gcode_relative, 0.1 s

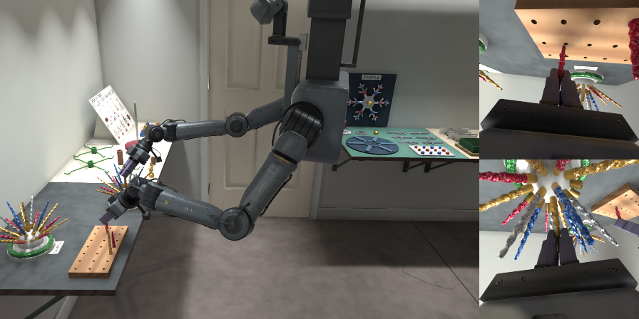R 754 70 904, 41 59 -70, -82 57 0, 10. L 690 319 847, 72 1 -69, -2 100 -1, 9. Base. Camera -51 1368 1594, 22 -90 -39, -97 -25 3

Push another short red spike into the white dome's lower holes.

T1 G91 G1 X0.0 Y0.0 Z0.0 A0.0 B0.0 C0.0 S0.0
T2 G91 G1 X-0.8 Y-10.9 Z5.6 A-1.3 B-3.4 C-1.0 S0.0
